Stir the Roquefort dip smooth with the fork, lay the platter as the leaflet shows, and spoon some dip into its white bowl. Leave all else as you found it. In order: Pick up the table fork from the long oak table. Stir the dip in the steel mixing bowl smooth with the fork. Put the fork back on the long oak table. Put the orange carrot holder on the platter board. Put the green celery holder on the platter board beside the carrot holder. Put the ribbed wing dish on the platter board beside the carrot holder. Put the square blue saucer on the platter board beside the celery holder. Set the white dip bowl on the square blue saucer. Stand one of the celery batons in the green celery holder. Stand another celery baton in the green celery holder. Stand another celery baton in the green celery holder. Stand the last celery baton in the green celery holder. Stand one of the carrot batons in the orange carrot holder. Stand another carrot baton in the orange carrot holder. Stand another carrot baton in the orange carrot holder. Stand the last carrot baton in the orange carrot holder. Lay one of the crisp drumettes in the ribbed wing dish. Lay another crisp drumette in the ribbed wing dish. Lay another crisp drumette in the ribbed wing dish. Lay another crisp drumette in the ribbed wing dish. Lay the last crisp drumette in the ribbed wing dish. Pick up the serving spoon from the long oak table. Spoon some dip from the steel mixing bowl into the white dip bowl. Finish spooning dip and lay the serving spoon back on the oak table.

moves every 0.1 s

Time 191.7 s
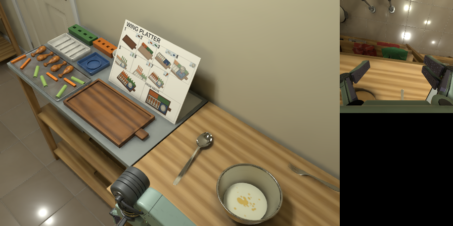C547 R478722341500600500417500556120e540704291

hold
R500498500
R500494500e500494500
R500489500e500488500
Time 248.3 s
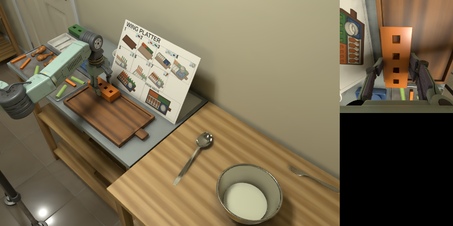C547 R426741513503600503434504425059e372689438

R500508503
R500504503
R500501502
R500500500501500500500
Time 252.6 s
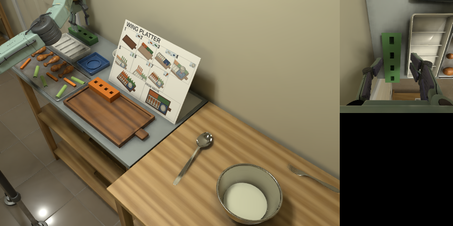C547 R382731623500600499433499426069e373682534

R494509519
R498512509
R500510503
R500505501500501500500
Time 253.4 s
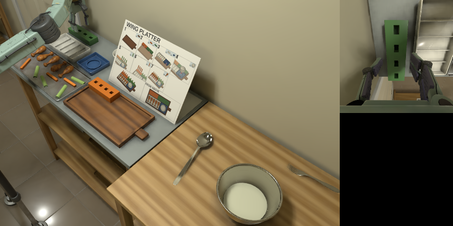C547 R380735628500600500433500426069e371684539

hold
hold
R500503500
R500507500
R500514500
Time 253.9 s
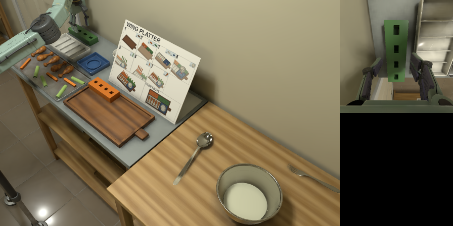C547 R380737628500600500433500426069e371685539

R501519500
R501520500
R500518499
R500512500
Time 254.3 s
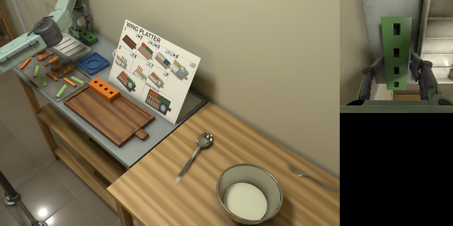C547 R381745628500600499433500426069e373689538

R501506500
R500502500
hold
hold
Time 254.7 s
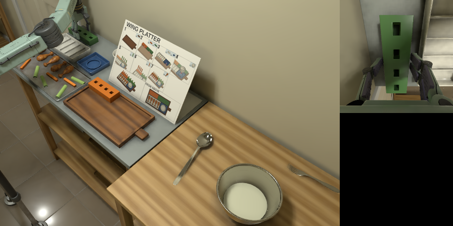C547 R381746628500600500433500426069e373689538

R500500500500500500482
hold
hold
hold
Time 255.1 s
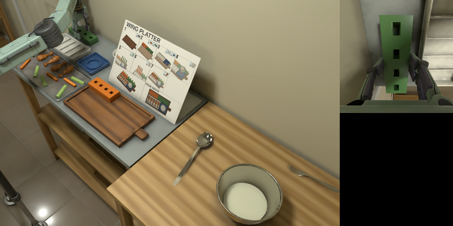C547 R381746628500600500433500426059e373689538

hold
hold
hold
R500500500500500500490
hold
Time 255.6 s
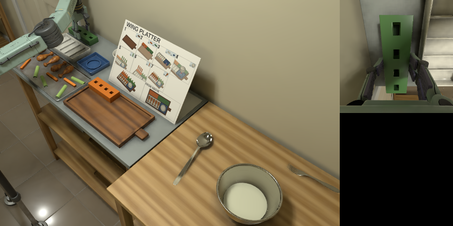C547 R381746628500600500433500426059e373689538

hold
hold
hold
R500489499
R501477496
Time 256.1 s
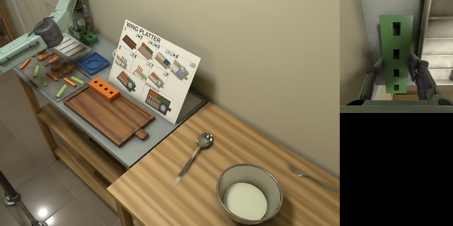C547 R381744627500600499433500426059e373689538

R506467480
R510465460
R515475444
R517487436500499501500
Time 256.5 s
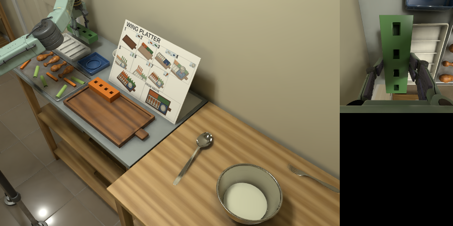C547 R386732610501600500433501426059e379681523

R517495433e519498434
R517496431e513498433
R517495431
R518495431
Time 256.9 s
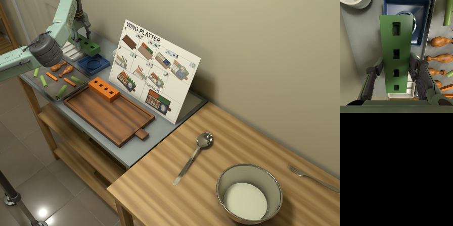C547 R393731581500600501433501426059e385679495

R520495431
R521495432
R524495434
R527495435e488506447
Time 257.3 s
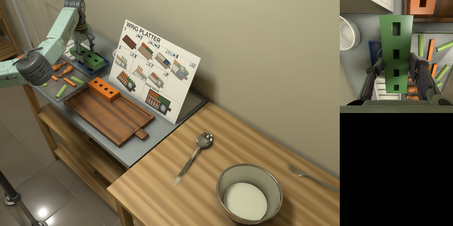C547 R403729553500600501433501426059e382678468

R531496438
R534495438
R537495441499499500500
R540495443
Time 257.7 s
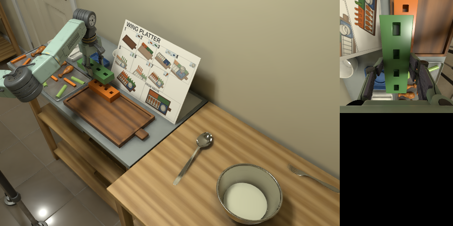C547 R419727527500600500434500425059e377681450

R542495446
R544495448
R546495450
R548495450
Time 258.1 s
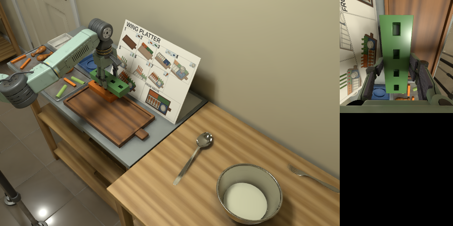C547 R438725505499600500434499425059e374683444

R548495450500500499500
R546498452
R536508464
R525518475
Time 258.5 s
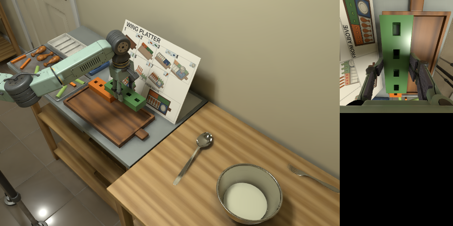C547 R455727487499600501434500425059e376685447

R514521487
R506517496
R501511500
R500505500
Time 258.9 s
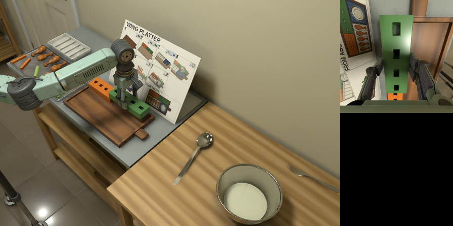C547 R458734485500600500434500425059e377688447

hold
hold
R500499501
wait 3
R500500500
R499502501
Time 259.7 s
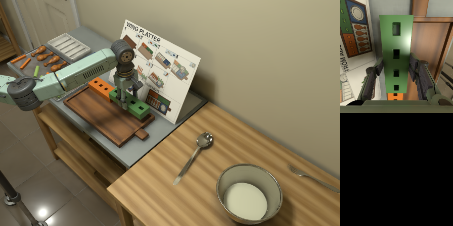C547 R458734485500600500434500425059e377689447

R499504501
R500505500
R500504499
R500504500
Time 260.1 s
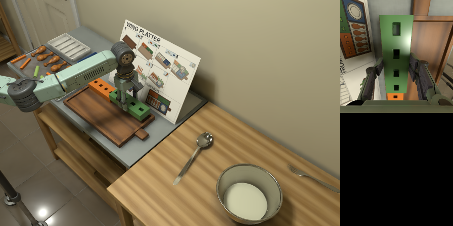C547 R458736485500600500434500425059e377690447

R500504500
R500505500
R499505501
R498504501
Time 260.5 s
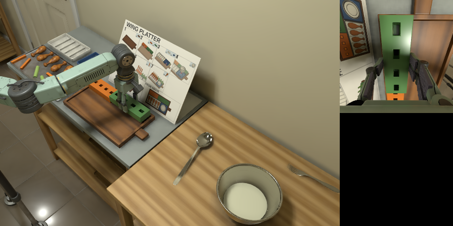C547 R458739485500600500434500425059e377691446

R498504501
R499505501
R500505500
R500505500
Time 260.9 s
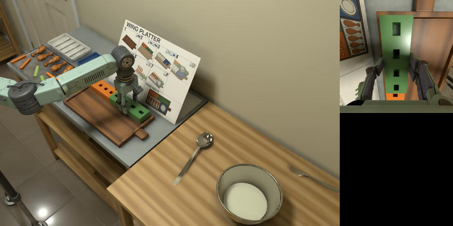C547 R458741485500600500434500425059e377692445

R500503501
R501502502
R501501502
R501502501
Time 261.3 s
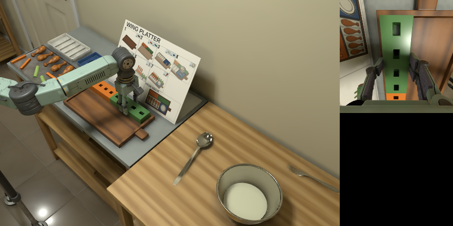C547 R458743486500600500434500425059e378693446

hold
hold
R500501500500500500510
hold
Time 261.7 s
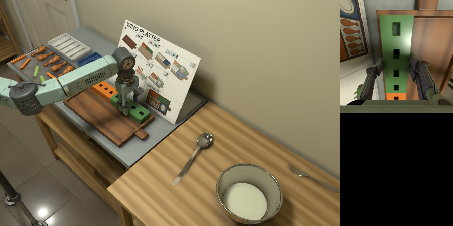C547 R458743486500600500434500425059e378693446

hold
hold
hold
hold
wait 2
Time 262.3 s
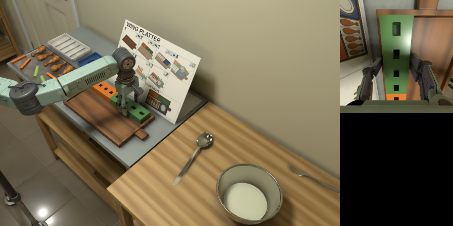C547 R458743486500600500434500425069e378693446

R500498500
R500493500
R500487500
R500481500
